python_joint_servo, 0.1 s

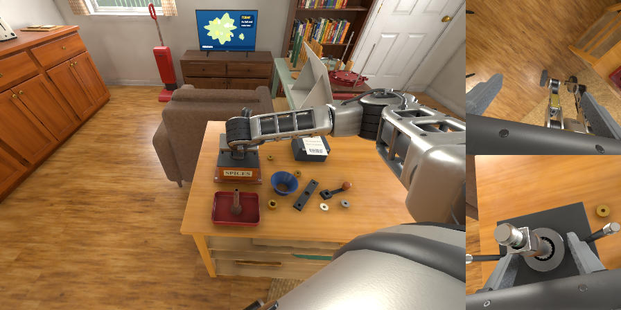R joints 69 49 -91 106 -144 80 97, 508 -258 113, 50 -28 -82, -49 -87 0, 66. L joints -26 136 39 95 131 -90 30, 417 288 426, 0 0 -100, 0 -100 0, 110. Torso joints 454. Base. Head -27 46. Camera 112 -36 548, 62 -31 -72, -45 -89 0
right.servo_j([1.205, 0.847, -1.594, 1.857, -2.515, 1.392, 1.688])
right.gripper.move(0.066)
left.servo_j([-0.446, 2.374, 0.673, 1.650, 2.282, -1.572, 0.526])
left.gripper.move(0.110)
torso.move(0.454)
base.move(0.000, 0.000, 0.000)
head.move(-0.465, 0.797)

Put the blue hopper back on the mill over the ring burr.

right.servo_j([1.236, 0.861, -1.571, 1.889, -2.478, 1.430, 1.666])
